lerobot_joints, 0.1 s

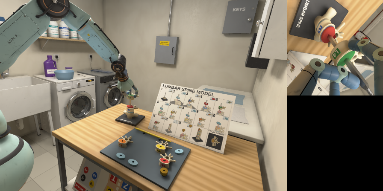R joints 30 32 98 46 24 -68, 581 -255 1015, 52 1 -85, 85 1 52, 48, tips 0 28 103, 30 16 148, -30 16 147. Torso joints 317. Base. Camera -236 -671 1314, 89 35 -30, 38 -92 6
{"j1.pos": 29.5, "j2.pos": 32.5, "j3.pos": 98.0, "j4.pos": 45.6, "j5.pos": 24.4, "j6.pos": -68.0, "grip.pos": 34, "thumb_x.pos": 0.0, "thumb_y.pos": 28.1, "thumb_z.pos": 102.6, "index_x.pos": 30.1, "index_y.pos": 16.1, "index_z.pos": 147.6, "middle_x.pos": -30.3, "middle_y.pos": 15.6, "middle_z.pos": 147.4, "t1.pos": 316.9, "forward.pos": 0.0, "left.pos": 0.0, "turn_left.pos": 0.0}

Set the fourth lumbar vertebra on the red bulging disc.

{"j1.pos": 29.4, "j2.pos": 35.8, "j3.pos": 98.5, "j4.pos": 52.5, "j5.pos": 21.7, "j6.pos": -75.3, "grip.pos": 24, "thumb_x.pos": 0.0, "thumb_y.pos": 28.6, "thumb_z.pos": 101.9, "index_x.pos": 13.2, "index_y.pos": 14.7, "index_z.pos": 143.5, "middle_x.pos": -14.6, "middle_y.pos": 13.7, "middle_z.pos": 143.4, "t1.pos": 316.9, "forward.pos": 0.0, "left.pos": 0.0, "turn_left.pos": 0.0}
